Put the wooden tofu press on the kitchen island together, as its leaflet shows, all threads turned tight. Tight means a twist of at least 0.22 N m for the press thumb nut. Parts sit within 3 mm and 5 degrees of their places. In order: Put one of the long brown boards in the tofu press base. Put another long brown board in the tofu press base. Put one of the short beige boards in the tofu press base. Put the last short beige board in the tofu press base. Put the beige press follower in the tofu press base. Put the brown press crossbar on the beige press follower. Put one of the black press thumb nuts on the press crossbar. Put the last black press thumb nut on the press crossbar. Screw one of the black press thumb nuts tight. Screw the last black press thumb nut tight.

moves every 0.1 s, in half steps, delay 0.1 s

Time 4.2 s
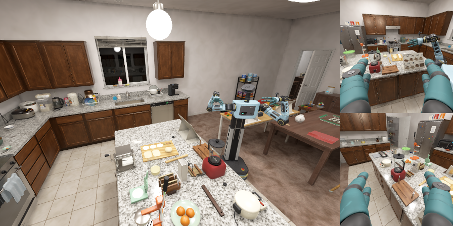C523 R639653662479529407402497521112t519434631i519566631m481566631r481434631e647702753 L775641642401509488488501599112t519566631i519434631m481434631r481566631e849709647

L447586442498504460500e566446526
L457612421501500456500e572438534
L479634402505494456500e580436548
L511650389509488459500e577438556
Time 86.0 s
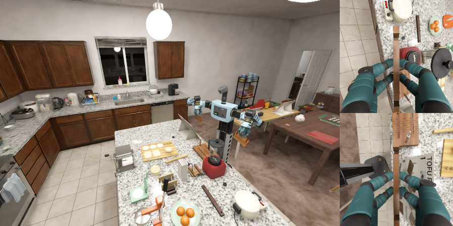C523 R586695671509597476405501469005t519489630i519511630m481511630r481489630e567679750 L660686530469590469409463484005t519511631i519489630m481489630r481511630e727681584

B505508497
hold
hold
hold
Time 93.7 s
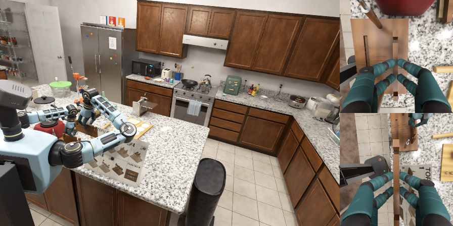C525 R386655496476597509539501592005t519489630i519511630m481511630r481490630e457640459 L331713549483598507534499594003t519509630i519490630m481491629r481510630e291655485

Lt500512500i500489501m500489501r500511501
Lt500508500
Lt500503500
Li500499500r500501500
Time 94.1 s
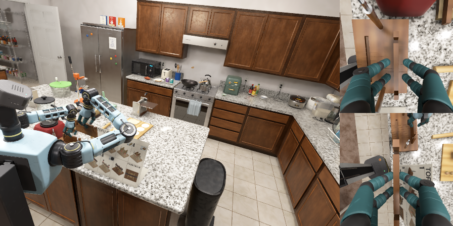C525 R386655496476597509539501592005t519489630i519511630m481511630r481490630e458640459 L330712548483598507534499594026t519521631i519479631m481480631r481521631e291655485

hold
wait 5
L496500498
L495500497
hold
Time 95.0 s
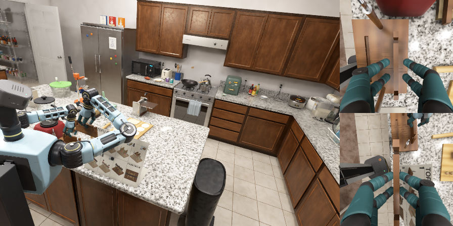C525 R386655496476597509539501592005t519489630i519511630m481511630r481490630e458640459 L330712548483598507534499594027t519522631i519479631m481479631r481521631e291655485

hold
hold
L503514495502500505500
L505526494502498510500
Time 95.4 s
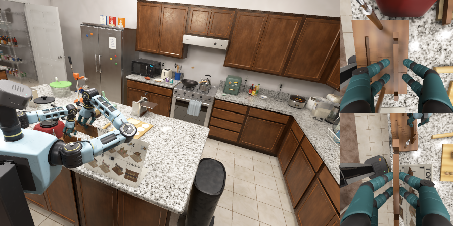C525 R386655496476597509539501592005t519489630i519511630m481511630r481490630e458640459 L330712549483598507534499594027t519522631i519479631m481479631r481521631e290655485

L508534493503498513500
L508532493504498511500
L505522494503500508500
hold
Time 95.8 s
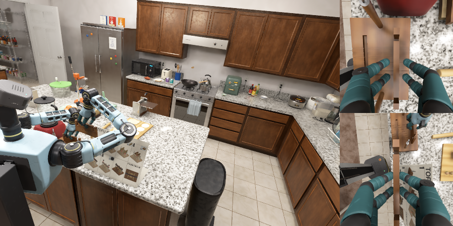C525 R386655496476597509539501592005t519489630i519511630m481511630r481490630e458640459 L331718548477597508533500594027t519521631i519479631m481479631r481521631e294657485

hold
Lt500495500i500504500m500504500r500495500
hold
Lt500495500i500504500m500504500
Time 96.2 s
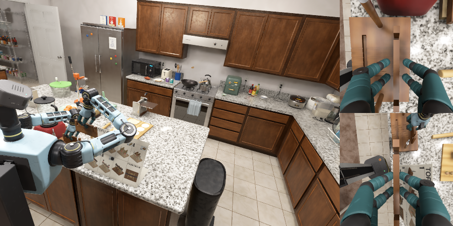C525 R386655496476597509539501592005t519489630i519511630m481511630r481490630e458640459 L331719548476597508533500594023t519519631i519480631m481480631r481520631e296657484

Lt500495500i500504500m500504500r500495500
Lt500495500i500504500m500504500r500495500
Lt500495500i500504500m500504500
Lt500496500i500504500m500504500r500495500
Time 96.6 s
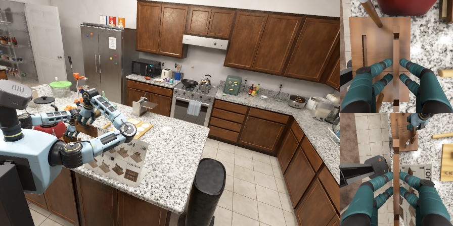C525 R386655496476597509539501592005t519489630i519511630m481511630r481490630e458640459 L332719548476597508533500594012t519513631i519485631m481485631r481514631e296657484

Li500504500m500504500
Lt500499500i500501500m500501500r500499500
Lt500490495i500515493m500515493r500485493
Lt500481490i500527485m500527485r500473485
Lt500480489i500529483m500528483r500472483
Lt500482491i500527485m500527485
Lt500483491r500474485
Lt500482491i500528484r500474484
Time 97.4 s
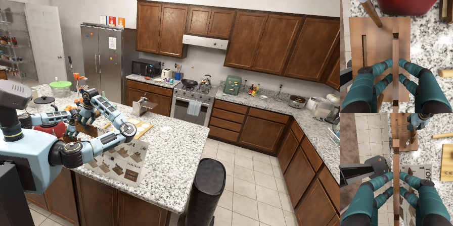C525 R386655496476597509539501592005t519489630i519511630m481511630r481490630e458640459 L332719548476597508533500594006t519510630i519488630m481488630r481510630e296657484

Lm500527484
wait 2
L496498498
L494498499497500501500
L493498501
L491498500
L491498500
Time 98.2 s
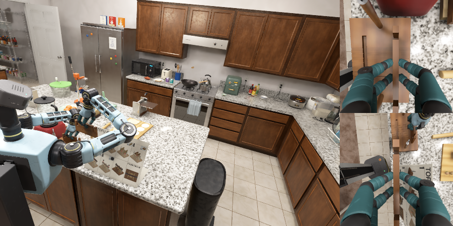C525 R386655496476597509539501592005t519489630i519511630m481511630r481490630e458640459 L331719548475597507533501594006t519510630i519488630m481488630r481510630e296657484

L489498499
L492500498501498503500
L497500496
L500502496502500505500
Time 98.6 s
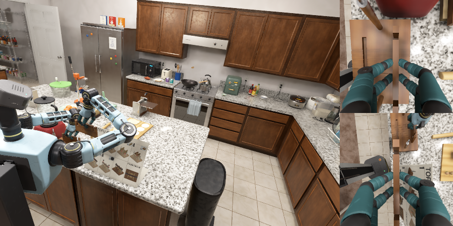C525 R386655496476597509539501592005t519489630i519511630m481511630r481490630e458640459 L330719549475596507533502595006t519510630i519488630m481488630r481510630e296657484

L500504496502500505500
L503506495502500505500
L503506495502500505500
hold
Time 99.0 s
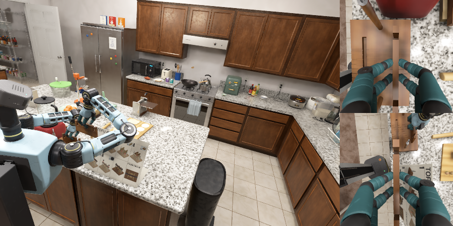C525 R386655496476597509539501592005t519489630i519511630m481511630r481490630e458640459 L331720549472596508532502595006t519510630i519488630m481488630r481510630e298658484

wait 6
Lt500491496i500515493m500515493r500486493
Lt500501500i500501500m500499500r500499500
Lt500502500i500498500m500498500r500502500
Lt500504500i500496500m500496500r500504500
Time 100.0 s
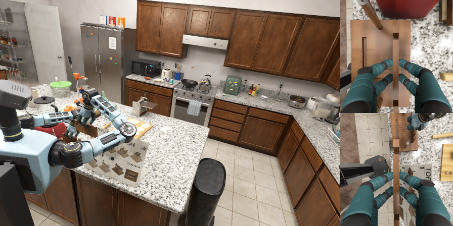C525 R386655496476597509539501592005t519489630i519511630m481511630r481490630e458640459 L331720548471595508532502595007t519510630i519487630m481487630r481511630e300658484

Lt500506500i500494500m500494500r500506500
L497498496t500507500i500494500m500494500r500507500
Li500497500m500497500r500505500
hold
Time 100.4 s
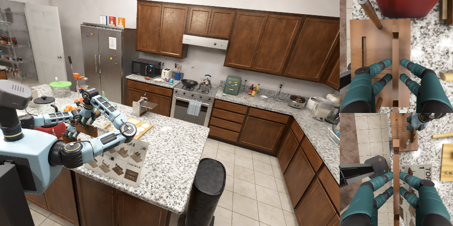C525 R386655496476597509539501592005t519489630i519511630m481511630r481490630e458640459 L331720548471595508532502595019t519517630i519482631m481482630r481516631e300658484

L497488496
L497470496
R489500499 L497448496t500500501m500500501
R471502504499496497500 L497430496
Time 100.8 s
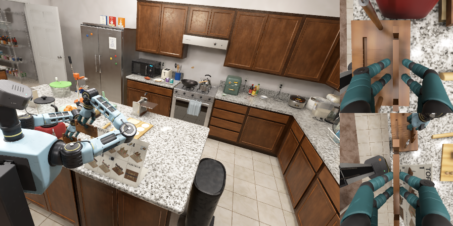C525 R386655496476597509539501592005t519489630i519511630m481511630r481490630e458640459 L331719548471595508533502595023t519519630i519480631m481481630r481519631e299657484

R452512512498496495500 L491414491500502500500
R436526520498496495500 L477402484500504500500
R424542527500496496500 L451402473498510499500
R413556530499496497500 L424412460499518497500
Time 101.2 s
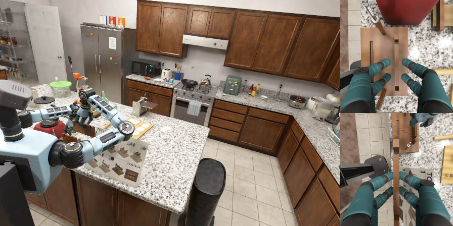C525 R379658498478597508537501593005t519489630i519511630m481511630r481490630e450640465 L329704547471595509534501594023t519519631i519480631m481481631r481519631e291650486

R406568536 L402428446497524496500
R400576539499498497500 L388440437499528497500
R396580542 L381446434496528498500t500501500i500499501m500499500r500501501
R395582544501498498500 L381448434496528498500e367468445
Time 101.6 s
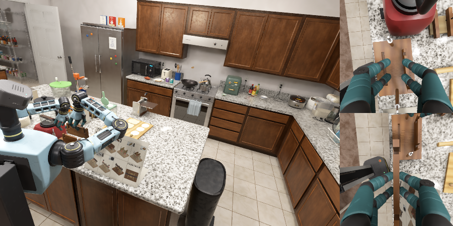C525 R366668504479598506535502594005t519489630i519511630m481511630r481490630e442642471 L317693541474596513545500589023t519519631i519480631m481481631r481519631e273647483

R395584544501498498500 L382450432496528498500i500499500r500501500
R397584545 L384450433496528498500
R397586545503498499500 L389454436496526498500
R399586546503498499500 L395456441496526498500
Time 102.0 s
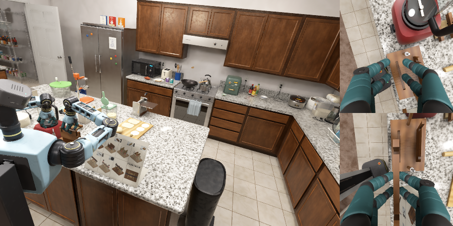C525 R348682512481598505534502594005t519489630i519511630m481511630r481489630e426646478 L297684531477596517559500581024t519520631i519480631m481480631r481520631e251642473

R400586544503496499500 L408462447496522498500
R405584542 L420466453496520498500
R416582538 L436472462497516501500
R431580530502500501500 L451476469497514501500
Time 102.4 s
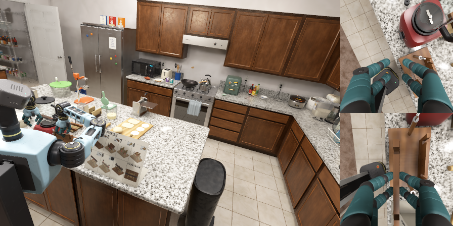C525 R331696520482598504532502595005t519489630i519511630m481511630r481489630e408650480 L281678522481596519569499572025t519520631i519479631m481480631r481520631e237641460

R452576521 L467484477
R474570512
R491560504 L495494493
R499548502t501519490i499470482m499470482r499532477
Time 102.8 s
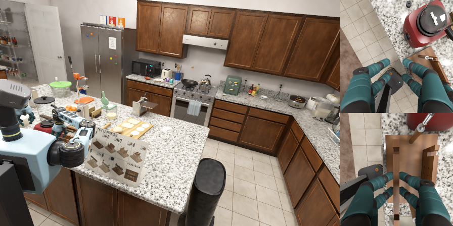C525 R321709524483598504532502595005t519489630i519511630m481511630r481489630e394655478 L274675518482597519573500568025t519520631i519479631m481480631r481520631e233641454

R503532499
hold
hold
hold
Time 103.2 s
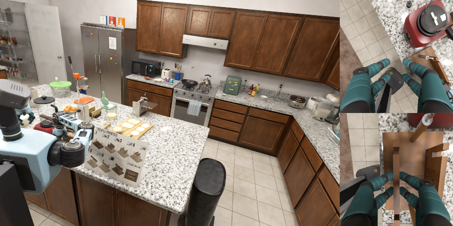C525 R321716525482598504532502595005t519490630i519511630m481511630r481490630e393658477 L274675518482597519574500568025t519520631i519479631m481480631r481520631e233641454

hold
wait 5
R504496497 L505498498
hold
hold
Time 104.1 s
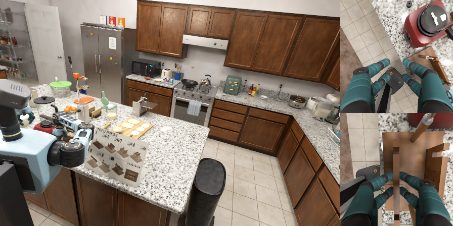C525 R321716525482598505532502595005t519490630i519511630m481511630r481490630e393658478 L274675518482597519573500568025t519520631i519479631m481480631r481520631e233641454

hold
hold
R503500495501498498500
R503500495503498499500
R503502495
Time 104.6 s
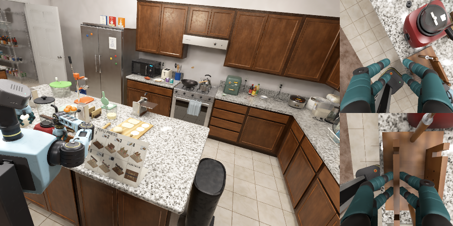C525 R321716525483598505532501595005t519490630i519511630m481511630r481490630e394658478 L274675518482597519573500568025t519520631i519479631m481480631r481520631e233641454

R504504496
R504506496
R503506495
R502504496
